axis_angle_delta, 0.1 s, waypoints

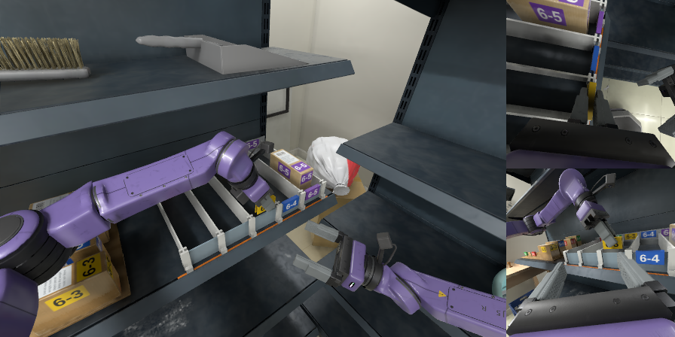R 473 -119 967, 40 90 15, 91 -41 0, 94. L 583 -34 986, 28 -42 -87, -83 -56 0, 15. Base. Head 0 34. Camera 139 0 1401, 82 0 -57, 0 -100 0

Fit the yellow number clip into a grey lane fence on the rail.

right position: 0.0 0.0 0.0; rotation: 0.13 0.94 -0.33 0.1; gripper: 9.4
left position: 0.0 0.0 -1.6; rotation: -0.11 -0.21 -0.97 0.2; gripper: 1.0
base: 0.0 0.0 0.0
head: -0.6 -0.1
